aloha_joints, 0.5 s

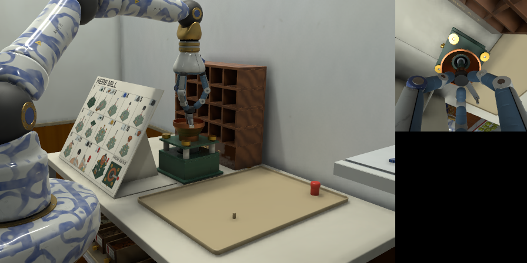R joints -48 50 -55 64 38 84 88, 588 205 1029, 0 -1 -100, 4 -100 1, 27, tips 0 -22 145, 19 10 145, -18 11 145. Torso joints 527. Base. Camera -52 -717 1219, 57 79 -23, 81 -59 1
[-0.838, 0.869, -0.955, 1.116, 0.670, 1.459, 1.540, 0.19, 0.000, -0.022, 0.145, 0.019, 0.010, 0.145, -0.018, 0.011, 0.145, 0.527, 0.000, 0.000, 0.000]

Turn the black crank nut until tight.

[-0.758, 0.803, -0.755, 1.114, 0.515, 1.405, 0.518, 0.23, 0.000, -0.024, 0.146, 0.022, 0.012, 0.147, -0.021, 0.012, 0.146, 0.527, 0.000, 0.000, 0.000]
